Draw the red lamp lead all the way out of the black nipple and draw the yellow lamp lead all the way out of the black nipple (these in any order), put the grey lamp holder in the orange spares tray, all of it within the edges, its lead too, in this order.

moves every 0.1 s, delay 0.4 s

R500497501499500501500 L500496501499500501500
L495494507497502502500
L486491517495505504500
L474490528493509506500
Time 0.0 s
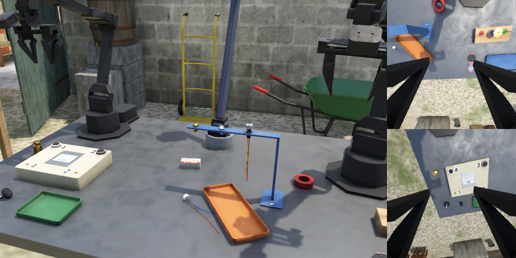C522 R384548503500600500591500459066 L578549411500600501591500459066

R501497500 L466491536491511507500
L461494541491512508500
L457497543491512508500
L454503543491513508500
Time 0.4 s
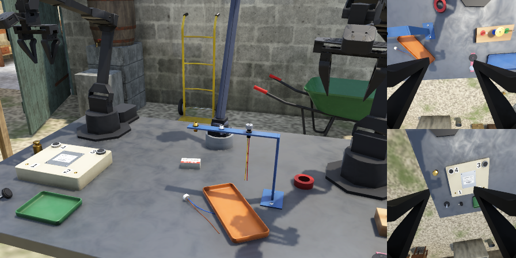C522 R384548503500600501591500459066 L574548414499600499590500456066

L452509543491513508500
L452516541491513508500
L453521538491512507486
L455528533492512506500
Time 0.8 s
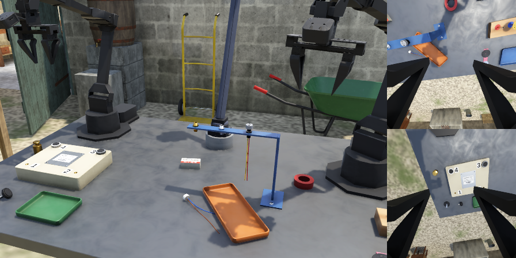C522 R384548503500600501591500459066 L561549426492599491584501445066

L457534527492512506500
L465534520492513506500
L475529512492512506500
L486520506494510505500
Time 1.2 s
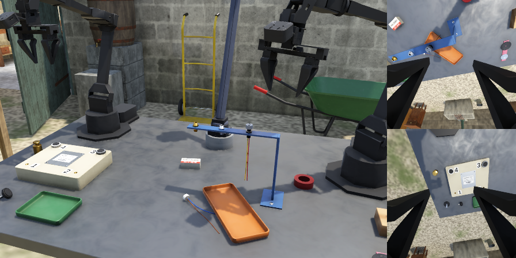C522 R384548503500600501591500459066 L546555438483597483576502435056

L493511503
hold
hold
L498500500499501502490
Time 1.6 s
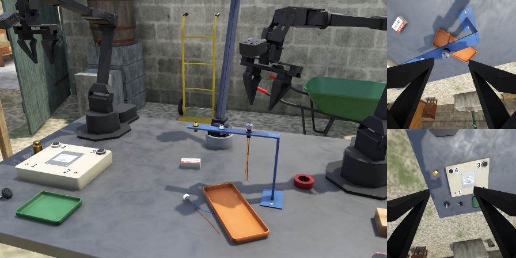C522 R384548503500600501591500459066 L537564443475595479567501426052

L491512497
L483525494499501501488
L482533493
L486532493
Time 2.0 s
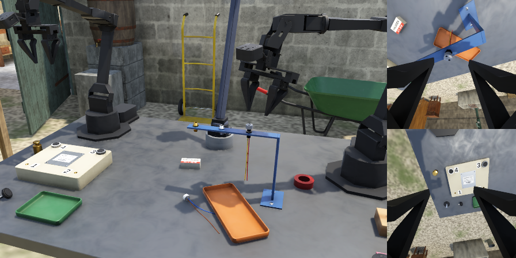C522 R384548503500600501591500459066 L536566443474594478566500425046

L492521495
L496511496
hold
L499501498500499501466
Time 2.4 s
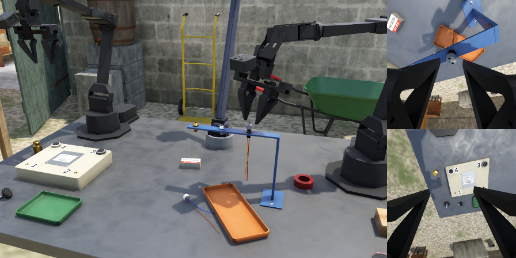C522 R384548503500600501591500459066 L532574442473594478565500424034

hold
hold
hold
L499499500500500501500
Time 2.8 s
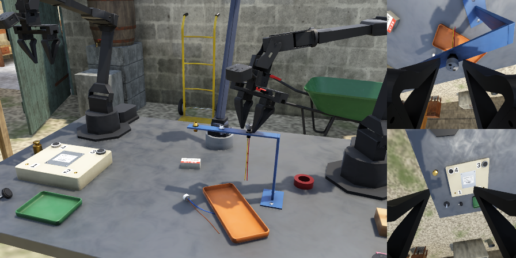C522 R384548503500600501591500459066 L531577441474594478565500424030

hold
hold
hold
hold
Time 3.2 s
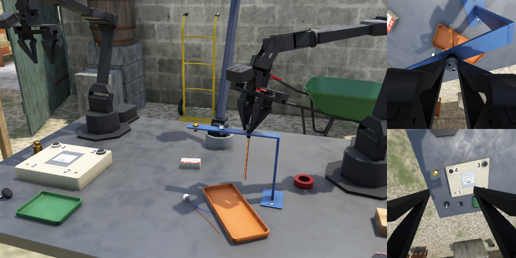C522 R384548503500600501591500459066 L531577441474594478565500424016

hold
hold
hold
hold
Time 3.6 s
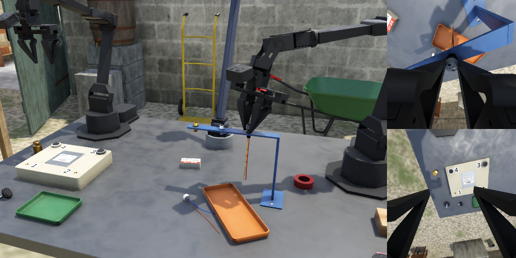C522 R384548503500600501591500459066 L531577441474594478565500424016

hold
hold
hold
hold
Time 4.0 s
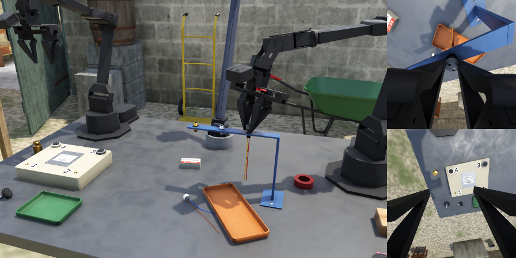C522 R384548503500600501591500459066 L531577441474594478565500424016

L499496500
L497480499
L496461498500499501500
L495440498500495502500
L496423498499489504500
L499421499499484503500
L500423501499480502500
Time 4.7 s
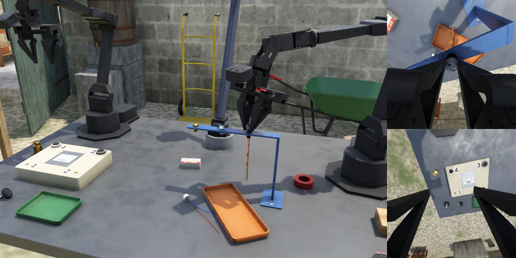C522 R384548503500600501591500459066 L531576441476595478565499424016

L500425501499478501500
L501428500499477501500
L498436495500477501500
L494449489502477502500
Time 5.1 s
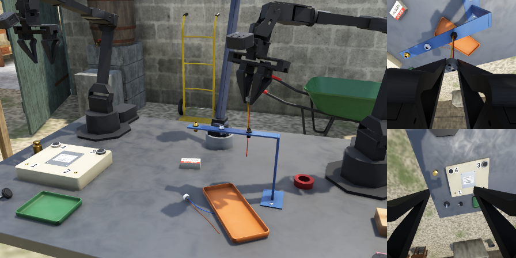C522 R384548503500600501591500459066 L530554440478594474576500435016

L485474480504477502500
L478499472506477502500
L476528471508477502500
L479548476511479502500
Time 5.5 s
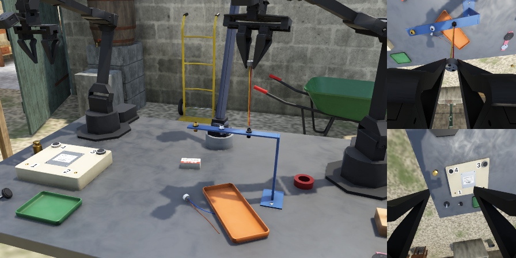C522 R384548503500600501591500459066 L530536440484594470588500453016

L486554484514481503500
L492554491517483503500
L496554496519485503500
L498554500520487504500
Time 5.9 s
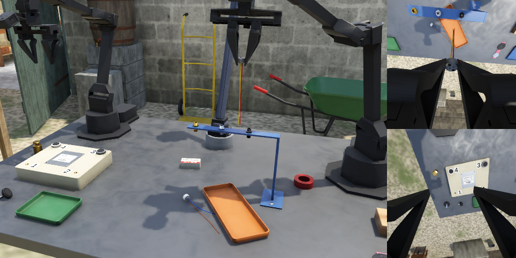C522 R384548503500600501591500459066 L523539432490596474598504479016

L498555503521488505500
L499556504522489506500
L500555505522490506500
L501551505521491506500
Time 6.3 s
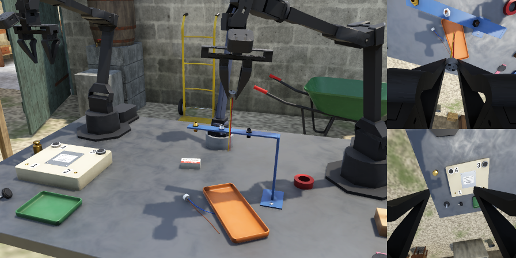C522 R384548503500600501591500459066 L519559430493599492600506497016

L501536504516493504500
L501519502
hold
L500501500
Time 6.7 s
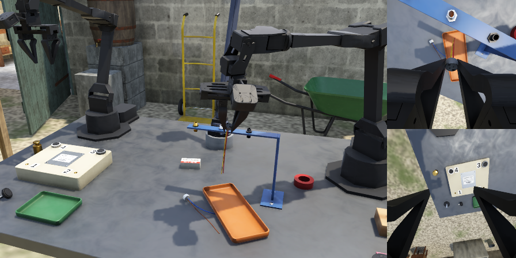C522 R384548503500600501591500459066 L519577431491599512599509508016

hold
hold
L503511495
L506523488
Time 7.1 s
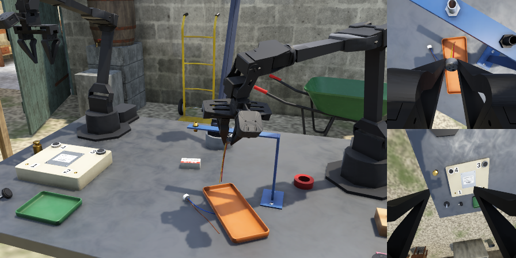C522 R384548503500600501591500459066 L519584432488597522599509514016

L511531473
L515533458
L517537450500499501500
L516543450
L514549457
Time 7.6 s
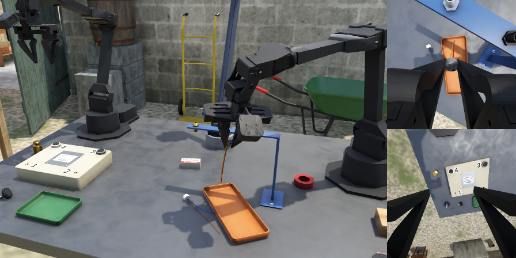C522 R384548503500600501591500459066 L520588430488597522599509513016

L511552464
L509550471
L506546477
L504538484
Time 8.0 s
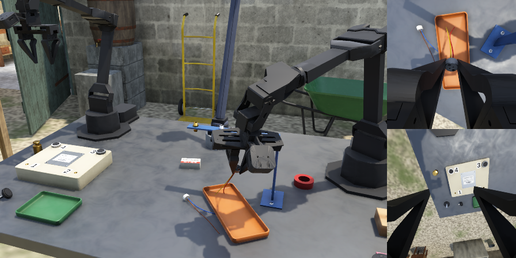C522 R384548503500600501591500459066 L525601416487597522599510513016

L502530489
L501519494
hold
hold
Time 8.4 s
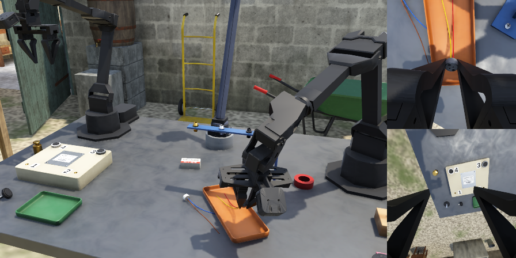C522 R384548503500600501591500459066 L528617407487597522599510513016

hold
L500498499500500501518
hold
hold
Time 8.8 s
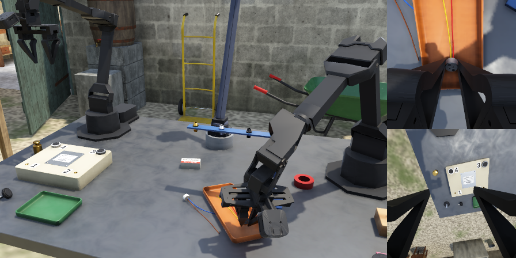C522 R384548503500600501591500459066 L528623405487597523599510514016

hold
L499494498
L497477496
L494455494500499501532
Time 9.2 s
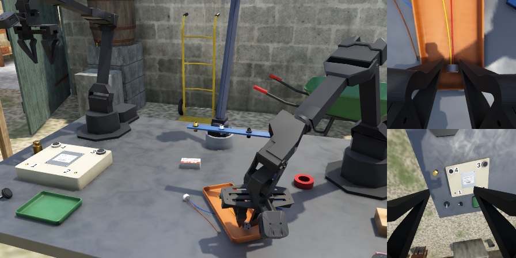C522 R384548503500600501591500459066 L528623405487597523599510513032

L493436491
L495422490
L498415490
L501418491
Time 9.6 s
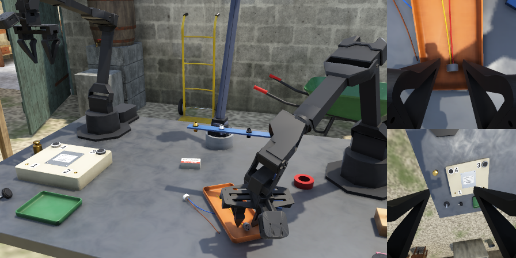C522 R384548503500600501591500459066 L528622405489596524599508514034

L501435493
L500454495
hold
hold
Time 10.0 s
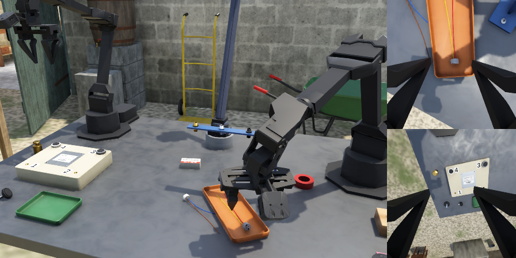C522 R384548503500600501591500459066 L528608404490596526599506514065

hold
hold
hold
hold
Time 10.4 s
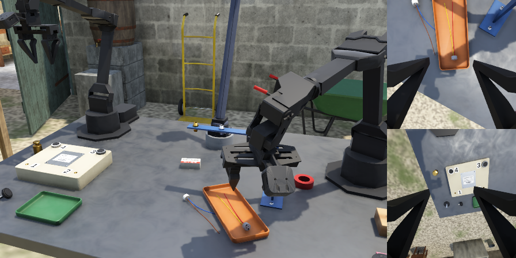C522 R384548503500600501591500459066 L528597403490596525599506514066

hold
L499479497
hold
hold
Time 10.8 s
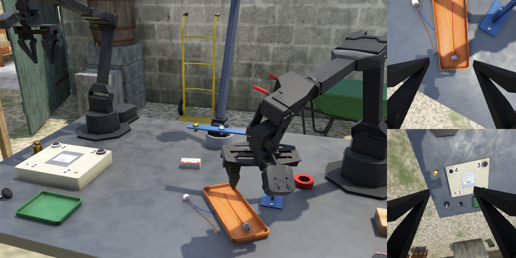C522 R384548503500600501591500459066 L528597403490596525599506514066

hold
hold
hold
hold
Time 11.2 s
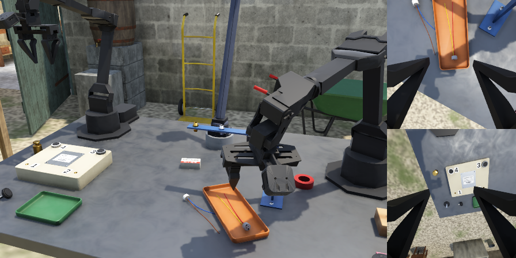C522 R384548503500600501591500459066 L528597403490596525599506514066

done
